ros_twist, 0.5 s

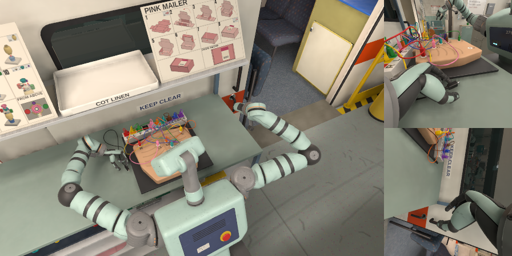R 478 -430 179, 38 -57 -73, 84 53 3, 16, tips 12 19 104, 13 59 105, 6 37 62. L 534 210 21, -69 -10 -72, -13 99 -1, 16, tips 13 -19 104, 13 -58 106, 5 -36 62. Base. Camera -221 177 1096, 58 -27 -76, -44 -90 -2

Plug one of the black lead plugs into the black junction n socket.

right_twist: {linear: {x: 0.001, y: 0.002, z: 0.000}, angular: {x: 0.00, y: 0.00, z: 0.00}}
right_gripper: {position: 0.017}
right_thumb: {thumb_x: 0.000, thumb_y: 0.000, thumb_z: 0.000}
right_index: {index_x: 0.000, index_y: 0.000, index_z: 0.000}
right_middle: {middle_x: 0.000, middle_y: 0.000, middle_z: 0.000}
left_twist: {linear: {x: 0.002, y: -0.006, z: 0.022}, angular: {x: -0.02, y: 0.11, z: 0.11}}
left_gripper: {position: 0.015}
left_thumb: {thumb_x: 0.000, thumb_y: 0.000, thumb_z: 0.000}
left_index: {index_x: -0.003, index_y: -0.002, index_z: -0.002}
left_middle: {middle_x: 0.000, middle_y: 0.000, middle_z: 0.000}
cmd_vel: {linear: {x: 0.000, y: 0.000}, angular: {z: 0.000}}
